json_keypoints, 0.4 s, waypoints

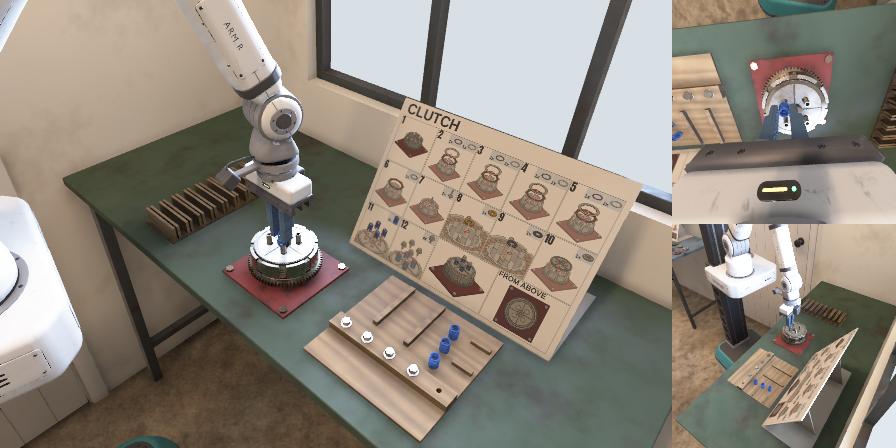R 504 -38 119, 0 0 -100, -20 98 0, 15. Camera 188 -643 672, 45 64 -62, 82 -57 1
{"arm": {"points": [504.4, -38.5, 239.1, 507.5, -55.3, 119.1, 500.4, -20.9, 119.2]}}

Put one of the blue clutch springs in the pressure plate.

{"arm": {"points": [503.8, -38.5, 234.8, 506.4, -48.3, 114.8, 502.3, -28.4, 114.8]}}
